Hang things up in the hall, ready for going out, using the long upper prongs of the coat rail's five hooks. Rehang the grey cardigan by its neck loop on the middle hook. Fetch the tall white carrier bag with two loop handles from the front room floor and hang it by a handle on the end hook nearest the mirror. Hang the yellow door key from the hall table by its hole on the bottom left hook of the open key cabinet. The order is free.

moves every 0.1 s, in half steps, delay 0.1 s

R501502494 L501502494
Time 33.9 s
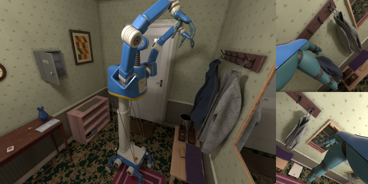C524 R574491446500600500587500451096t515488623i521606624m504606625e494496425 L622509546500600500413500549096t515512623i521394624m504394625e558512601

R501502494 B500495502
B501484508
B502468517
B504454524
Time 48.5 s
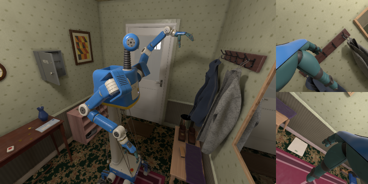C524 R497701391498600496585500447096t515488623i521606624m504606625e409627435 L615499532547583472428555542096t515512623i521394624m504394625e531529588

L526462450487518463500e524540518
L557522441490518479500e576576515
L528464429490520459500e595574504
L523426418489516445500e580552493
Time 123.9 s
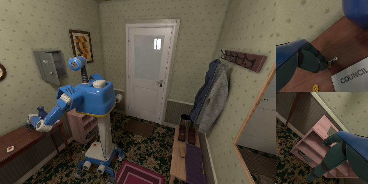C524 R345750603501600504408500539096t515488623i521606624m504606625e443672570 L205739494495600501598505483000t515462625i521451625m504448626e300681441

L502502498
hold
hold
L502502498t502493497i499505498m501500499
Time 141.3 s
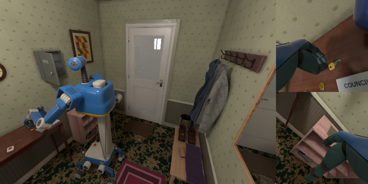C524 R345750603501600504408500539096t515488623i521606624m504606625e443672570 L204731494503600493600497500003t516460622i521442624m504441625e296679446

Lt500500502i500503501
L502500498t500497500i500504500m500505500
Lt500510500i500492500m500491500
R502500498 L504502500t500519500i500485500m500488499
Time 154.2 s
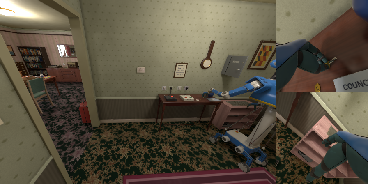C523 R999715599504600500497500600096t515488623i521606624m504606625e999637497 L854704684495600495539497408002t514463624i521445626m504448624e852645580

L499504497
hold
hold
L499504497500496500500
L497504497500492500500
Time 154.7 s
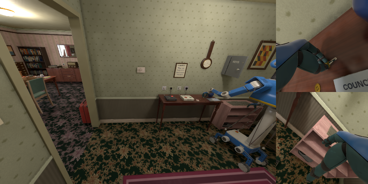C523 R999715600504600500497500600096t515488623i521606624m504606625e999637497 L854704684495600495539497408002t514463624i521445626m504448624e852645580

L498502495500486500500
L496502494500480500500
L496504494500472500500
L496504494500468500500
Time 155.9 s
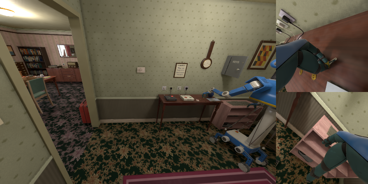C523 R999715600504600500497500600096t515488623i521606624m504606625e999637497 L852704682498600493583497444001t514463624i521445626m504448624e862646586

L494502492500468500500
L494502492500466500500
L494502492500466500500
L496502492500468500500
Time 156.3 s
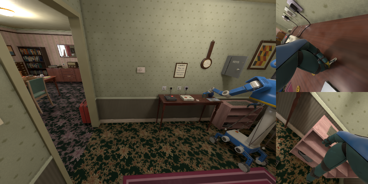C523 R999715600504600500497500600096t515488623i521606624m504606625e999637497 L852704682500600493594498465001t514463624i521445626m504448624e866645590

L496502492500468500500
L494502492500468500500
L495502490500468500500
L495502490500468500500
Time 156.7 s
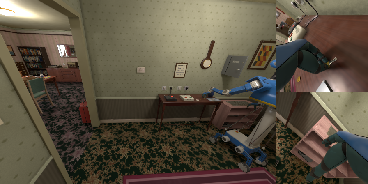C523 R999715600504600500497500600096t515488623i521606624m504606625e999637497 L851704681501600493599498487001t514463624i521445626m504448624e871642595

L495502490500468500500
L498502489498470499500
L496500488498476499500
L497502490500482500500
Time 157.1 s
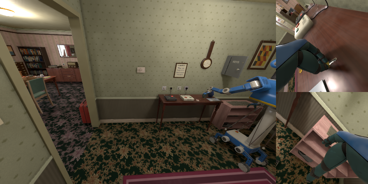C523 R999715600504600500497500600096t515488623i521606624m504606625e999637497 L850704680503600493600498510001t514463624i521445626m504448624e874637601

L499502491500490500500
hold
hold
hold
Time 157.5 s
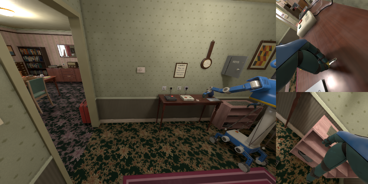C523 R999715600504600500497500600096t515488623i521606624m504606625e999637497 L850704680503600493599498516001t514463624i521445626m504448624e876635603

L499500491501500498500
L498500487
L498502480
L499502472500498500500
L499502466
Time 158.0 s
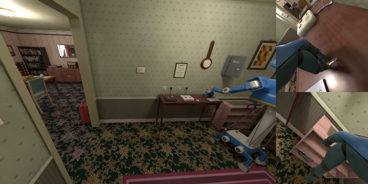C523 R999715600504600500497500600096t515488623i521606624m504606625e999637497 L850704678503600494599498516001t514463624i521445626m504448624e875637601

L500500464
L500500464501498498500
L500502464
L500500464500498500500
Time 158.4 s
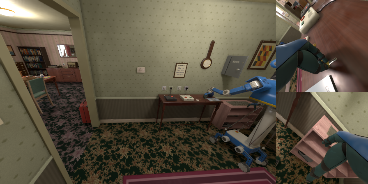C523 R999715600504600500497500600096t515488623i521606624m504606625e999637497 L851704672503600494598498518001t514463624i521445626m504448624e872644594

L501500462
L500502464
L498502463498498499500t502493498i499505498m500499500
L498502463t502494498
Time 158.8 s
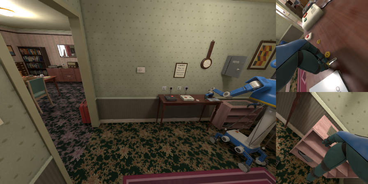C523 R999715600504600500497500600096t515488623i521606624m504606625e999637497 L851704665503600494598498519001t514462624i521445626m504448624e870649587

L498502463t502493498
L499502466i500506498
L500502464t501492498
L498502463501498498500
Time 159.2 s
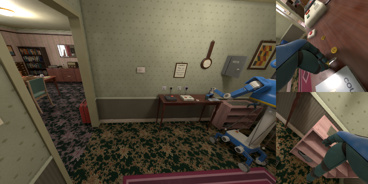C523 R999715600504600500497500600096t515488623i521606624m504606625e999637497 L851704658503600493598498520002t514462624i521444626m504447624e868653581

L498502463
L497502465
L499502468
L497502471t501494498i499506498
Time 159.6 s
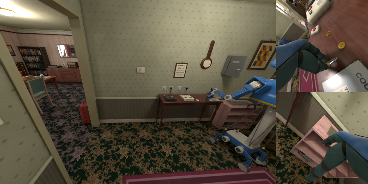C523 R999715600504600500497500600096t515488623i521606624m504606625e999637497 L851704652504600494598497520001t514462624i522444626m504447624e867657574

L499502478
L498502487i499505498
hold
Lt501495498
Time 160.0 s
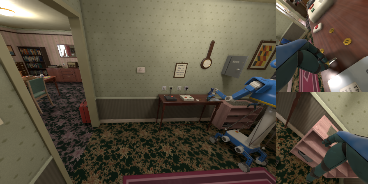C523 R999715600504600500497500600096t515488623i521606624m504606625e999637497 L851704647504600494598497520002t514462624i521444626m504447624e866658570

hold
hold
L500502494t501496499i500504499
L500502489m500499500
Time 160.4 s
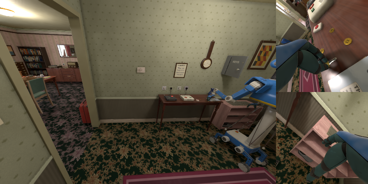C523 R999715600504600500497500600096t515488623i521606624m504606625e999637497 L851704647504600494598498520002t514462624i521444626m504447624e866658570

L500502483
L499502478
L500502477
L498502476t501495498i499504498
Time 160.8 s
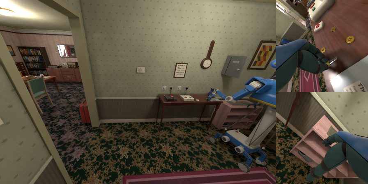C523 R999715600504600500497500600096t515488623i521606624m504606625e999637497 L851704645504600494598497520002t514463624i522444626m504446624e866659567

L498502480m500501500
L498502482t501494498i499505498
L499502485t501495499i500504499
L498502487t501496499
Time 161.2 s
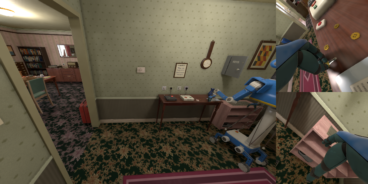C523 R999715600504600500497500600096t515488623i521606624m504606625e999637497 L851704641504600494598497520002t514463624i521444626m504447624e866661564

L499502491m500499500
L498502493
hold
L499502496
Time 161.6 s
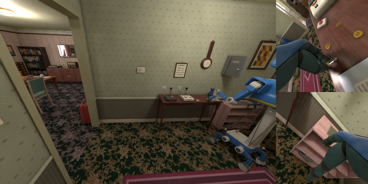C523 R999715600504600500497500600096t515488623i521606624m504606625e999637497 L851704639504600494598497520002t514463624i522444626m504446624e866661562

hold
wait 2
Lt501497500i499502499m500499501
Lt501500500i499499499m500497501
Lt501502500i500497500m500496501
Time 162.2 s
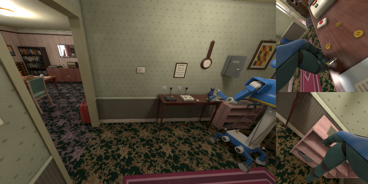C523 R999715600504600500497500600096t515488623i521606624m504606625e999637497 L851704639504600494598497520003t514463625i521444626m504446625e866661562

hold
hold
Li500498500
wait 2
L499500497
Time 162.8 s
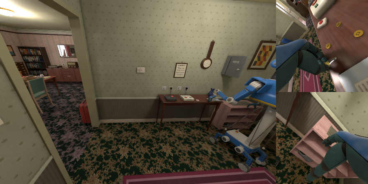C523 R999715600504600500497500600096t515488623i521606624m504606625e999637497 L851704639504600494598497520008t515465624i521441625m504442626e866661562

Lt500506500i500494500m500494500
L499498497t500511500i500490500m500489500
Li500491500
hold
hold
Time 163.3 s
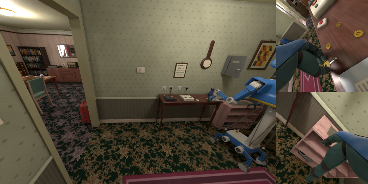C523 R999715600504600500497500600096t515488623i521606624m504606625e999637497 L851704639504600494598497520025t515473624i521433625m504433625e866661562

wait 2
L499500497
hold
L499498497
hold
L497498497
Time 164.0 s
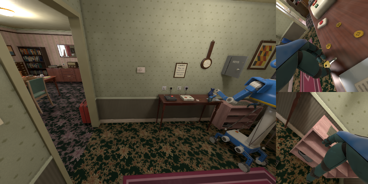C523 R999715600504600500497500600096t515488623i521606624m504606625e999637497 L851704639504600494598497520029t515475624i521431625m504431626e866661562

hold
L499498497
hold
hold
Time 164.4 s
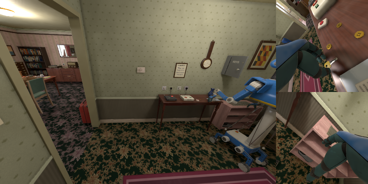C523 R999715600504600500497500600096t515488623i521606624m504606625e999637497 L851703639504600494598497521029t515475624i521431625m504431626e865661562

hold
L499502496501498503500
L501502492504498506500
L502500488506496506500
L501500485508496507500
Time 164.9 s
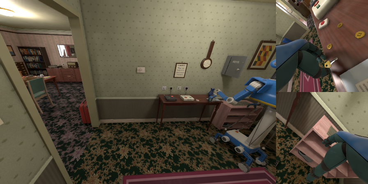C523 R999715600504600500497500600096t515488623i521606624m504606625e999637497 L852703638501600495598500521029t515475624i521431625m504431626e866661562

L503502486506496506500
L502502488504498506500
hold
hold
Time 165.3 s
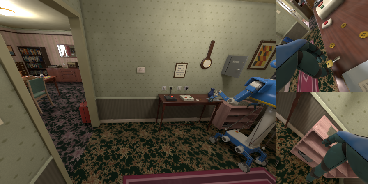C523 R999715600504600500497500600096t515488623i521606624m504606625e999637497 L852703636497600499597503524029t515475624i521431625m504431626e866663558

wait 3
L497502497
L497506497
L497508497
L499510497
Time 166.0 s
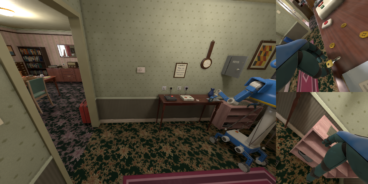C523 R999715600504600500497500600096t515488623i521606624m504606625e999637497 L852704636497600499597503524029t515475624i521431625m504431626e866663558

L499510497
L499508497
L499500497
R498500499
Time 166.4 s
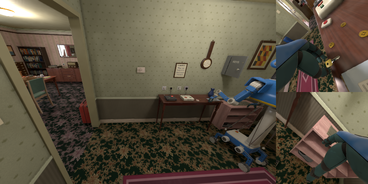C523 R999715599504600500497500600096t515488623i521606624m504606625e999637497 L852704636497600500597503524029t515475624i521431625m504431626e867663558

hold
hold
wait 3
L498500495
L498502493
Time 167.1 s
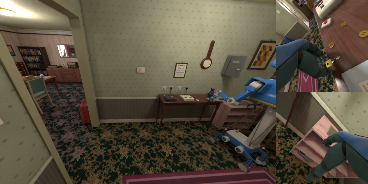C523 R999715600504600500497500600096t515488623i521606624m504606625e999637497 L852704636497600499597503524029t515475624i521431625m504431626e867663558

hold
L499506496
L499506496
L499508497
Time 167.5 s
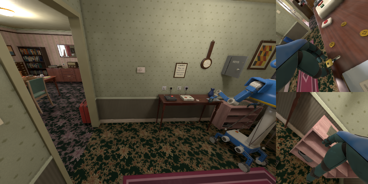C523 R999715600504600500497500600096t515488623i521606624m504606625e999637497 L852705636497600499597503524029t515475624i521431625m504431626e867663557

L499506497
L499504497
hold
L499502497
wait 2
Lt500495500i500505500m500506500
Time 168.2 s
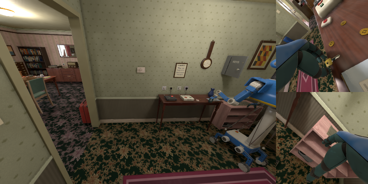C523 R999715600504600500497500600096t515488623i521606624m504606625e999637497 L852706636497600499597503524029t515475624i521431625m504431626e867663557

hold
Li500505500m500506500
Lt500496500i500504500
Lt500498500i500501500
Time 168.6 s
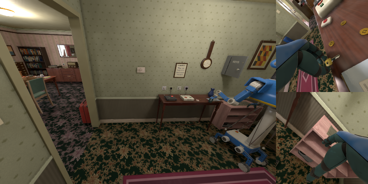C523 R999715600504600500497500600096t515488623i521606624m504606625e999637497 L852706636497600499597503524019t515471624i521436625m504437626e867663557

Lt500499500i500502500
Lt500499499i500502499m500502499
Lt500499500i500501500m500501500
Lt500498500i500501500m500501500
Lt500495499i500503499m500502499
Lt500500501i500500501m500499500
Li500499500m500499500
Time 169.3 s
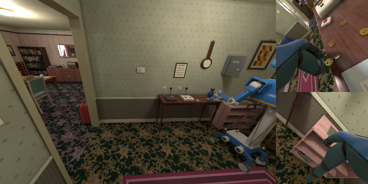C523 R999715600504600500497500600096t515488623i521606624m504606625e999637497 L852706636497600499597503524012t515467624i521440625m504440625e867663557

Lt500502501
hold
hold
Lt500495499i500503500m500504500
hold
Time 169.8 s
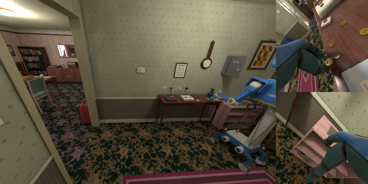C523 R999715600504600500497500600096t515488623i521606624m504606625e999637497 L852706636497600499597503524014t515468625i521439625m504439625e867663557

Lt500496500i500504500
Lt500498500i499500500m500500499
Lt500497499i500500499
Lt500495499i500502500m500501500
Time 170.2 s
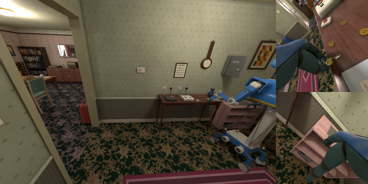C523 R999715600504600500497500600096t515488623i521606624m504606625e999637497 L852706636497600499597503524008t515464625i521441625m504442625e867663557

Lt500496499i500503500
hold
Li500503499m500501500
hold
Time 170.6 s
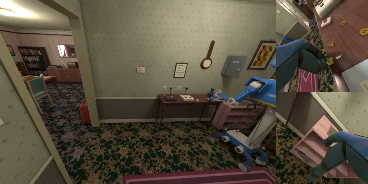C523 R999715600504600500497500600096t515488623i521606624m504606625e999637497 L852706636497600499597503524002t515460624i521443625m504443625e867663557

Lt500499500m500501500
hold
hold
hold
L499498497t500501500
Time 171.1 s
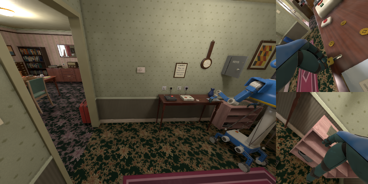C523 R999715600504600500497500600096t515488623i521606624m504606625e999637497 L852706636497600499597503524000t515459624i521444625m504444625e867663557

L499494497t500504500i500497500m500497500
L499488497t500508501i500494501m500494501
L498486499t500509501i500494501m500493501
L497488503499504497500
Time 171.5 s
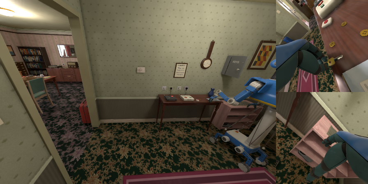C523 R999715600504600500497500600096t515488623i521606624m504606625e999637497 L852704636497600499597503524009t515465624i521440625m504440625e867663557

L495492507498506495500i500498500m500498500
L494498511496510494500t500501500
L493500513494512494500
L493502514494512494500
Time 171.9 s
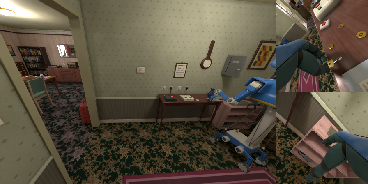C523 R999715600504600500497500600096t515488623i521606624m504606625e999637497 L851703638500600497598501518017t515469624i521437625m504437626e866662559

L493502513496510494500
L495504507498506495500
L497508501
L498510499
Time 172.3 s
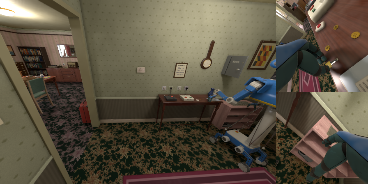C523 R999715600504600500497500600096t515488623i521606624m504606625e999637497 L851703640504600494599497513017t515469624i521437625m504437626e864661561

L499508497
hold
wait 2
Lt500495500i500505500m500506500
hold
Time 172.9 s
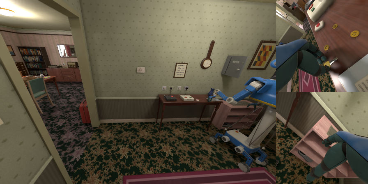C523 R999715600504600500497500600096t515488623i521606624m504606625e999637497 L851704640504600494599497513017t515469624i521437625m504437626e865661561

Lt500495500i500505500m500506500
Lt500495500i500505500m500506500
Lt500495500i500505500m500506500
Lt500500499i500506500
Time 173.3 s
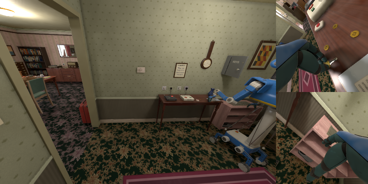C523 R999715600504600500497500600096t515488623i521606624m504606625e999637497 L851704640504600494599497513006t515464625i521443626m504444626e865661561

L499504497t500498499i500501499m500501499
Lt501493498i499503498m500502498
Lt501490497i499504497
hold
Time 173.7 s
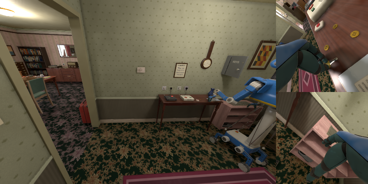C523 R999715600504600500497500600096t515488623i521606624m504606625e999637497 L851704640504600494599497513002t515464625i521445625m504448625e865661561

Li500505498
L499504497
hold
hold
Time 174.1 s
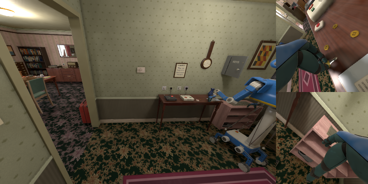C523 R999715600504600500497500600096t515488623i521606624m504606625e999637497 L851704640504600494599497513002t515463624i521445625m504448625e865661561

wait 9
L498504495
hold
L498502493
L500502489
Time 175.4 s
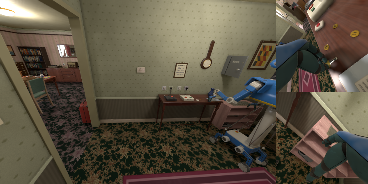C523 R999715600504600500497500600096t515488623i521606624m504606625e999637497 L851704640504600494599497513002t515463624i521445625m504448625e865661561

L498502487
L498502487
L498502489
L499502491
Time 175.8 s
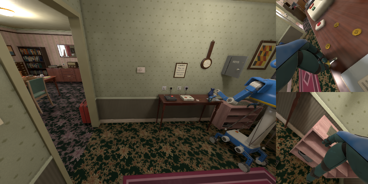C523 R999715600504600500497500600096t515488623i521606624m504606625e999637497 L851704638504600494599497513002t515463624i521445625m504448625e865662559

L498502493
hold
hold
hold
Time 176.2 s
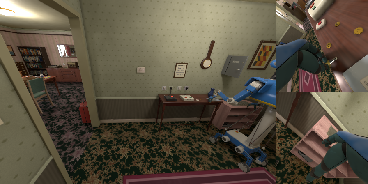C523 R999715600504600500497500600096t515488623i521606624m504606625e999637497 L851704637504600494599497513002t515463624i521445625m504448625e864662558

Lt501492498i499505499
Lt500496499i500502500m500498500
Lt500501500i500498500m500494500
Lt500502500i500497500m500493501
Lt500503500i500496500
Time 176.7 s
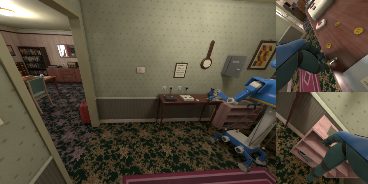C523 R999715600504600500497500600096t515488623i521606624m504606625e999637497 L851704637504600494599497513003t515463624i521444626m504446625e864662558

Lt500502500i500496500
hold
L499502497i500498500
hold
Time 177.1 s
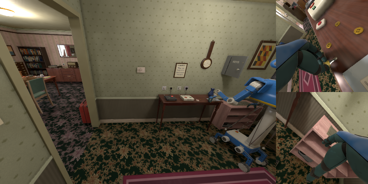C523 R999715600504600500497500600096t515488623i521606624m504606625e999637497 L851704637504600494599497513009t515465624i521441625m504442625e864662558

hold
Li500499501
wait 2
Lt500509500i500488500m500490500
Li500487500
Li500487500
